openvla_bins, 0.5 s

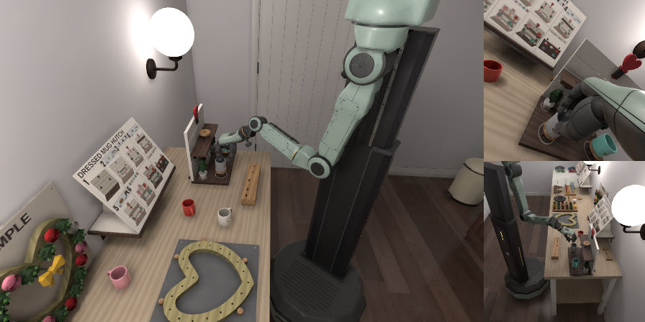R -88 -17 1311, -18 77 61, -95 -29 9, 17, tips 20 38 149, 31 74 150, 8 74 150, -13 49 80. Base. Camera 896, -1 -81 -58

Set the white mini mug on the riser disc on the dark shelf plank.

134 177 62 127 172 157 39 128 128 128 128 128 128 128 128 128 128 128 128 128 128 128
